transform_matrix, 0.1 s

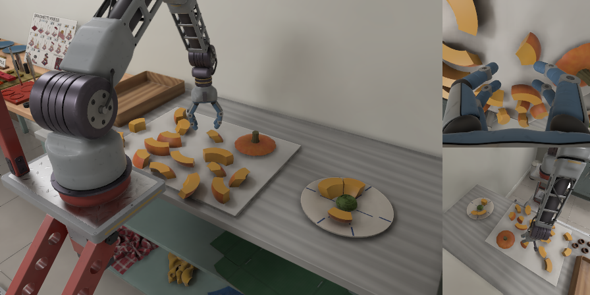R 755 109 95, -8 -7 -99, 63 -78 0, 59, tips 18 -38 146, 18 37 146, -18 37 146, -18 -37 146. Base. Camera -193 -627 751, 69 49 -54, 57 -82 -2
matrix: 0.771 0.632 -0.082 0.755 0.628 -0.775 -0.071 0.109 -0.108 0.003 -0.994 0.095; gripper: 0.059; thumb: 0.018 -0.038 0.146; index: 0.018 0.037 0.146; middle: -0.018 0.037 0.146; ring: -0.018 -0.037 0.146
base: 0.000 0.000 0.000

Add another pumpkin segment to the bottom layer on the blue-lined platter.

matrix: 0.734 0.678 -0.038 0.769 0.677 -0.735 -0.039 0.165 -0.054 0.003 -0.999 0.089; ring: -0.018 -0.038 0.146
